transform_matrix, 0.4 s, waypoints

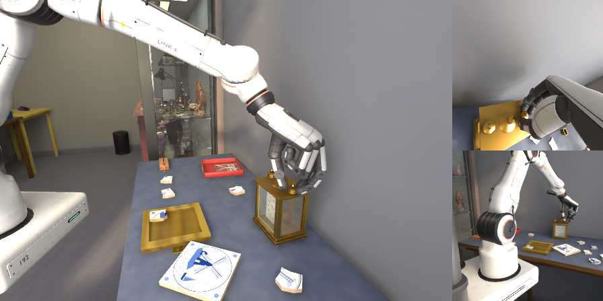R 766 76 157, -1 0 -100, 94 -35 -1, 17, tips 22 46 177, 34 83 178, 9 85 179, -15 61 79, -31 60 73. Base. Camera 627 -439 398, -4 95 -30, 100 4 -1
matrix: 0.347 0.938 -0.007 0.766 0.938 -0.347 -0.003 0.076 -0.006 -0.005 -1.000 0.157; gripper: 0.017; thumb: 0.022 0.046 0.177; index: 0.034 0.083 0.178; middle: 0.009 0.085 0.179; ring: -0.015 0.061 0.079; little: -0.031 0.060 0.073
base: 0.000 0.000 0.000

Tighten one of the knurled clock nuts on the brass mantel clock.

matrix: -0.030 1.000 -0.007 0.765 1.000 0.030 0.001 0.076 0.001 -0.007 -1.000 0.158; gripper: 0.026; thumb: 0.022 0.043 0.177; index: 0.034 0.090 0.178; middle: 0.009 0.091 0.179; ring: -0.015 0.058 0.087; little: -0.030 0.057 0.079
